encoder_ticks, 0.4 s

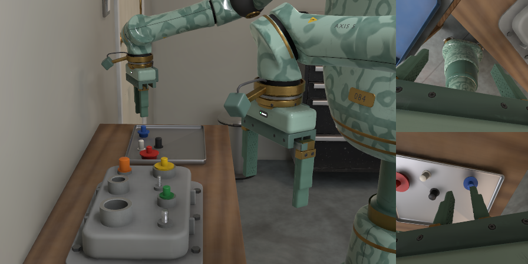R joints -7 60 5 67 91 -90 9, 275 -646 84, -1 1 -100, -10 -100 -1, 28. L joints 71 28 -90 103 102 -102 108, 397 90 191, 0 0 -100, 0 -100 0, 110. Torso joints 513. Base. Camera 868 689 525, -47 -82 -33, -87 49 1
1969,2735,2106,2806,3085,1019,2146,28,2859,2365,1024,3220,3213,883,3276,110,513,0,0,2048

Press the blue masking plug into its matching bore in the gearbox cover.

1975,2735,2111,2760,3081,1032,2099,28,2859,2365,1024,3220,3213,882,3276,110,513,0,0,2048
